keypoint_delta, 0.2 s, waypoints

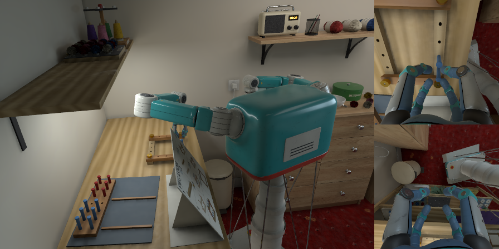R 329 645 1379, 0 100 -2, -55 -2 -83, 40, tips 0 -27 123, 27 0 123, 0 26 123, -26 0 123. L -70 678 1260, -1 100 -1, 64 1 77, 26, tips 0 20 123, 20 0 122, 0 -20 123, -19 0 123. Base. Camera 792, -2 44 90, 100 5 0

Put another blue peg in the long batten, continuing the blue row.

R500500500503500503498500495t500500500i500500500m500500500r500500500 L474484469500501500500501499t500500501i500500501m500500501r498500500 B500500500
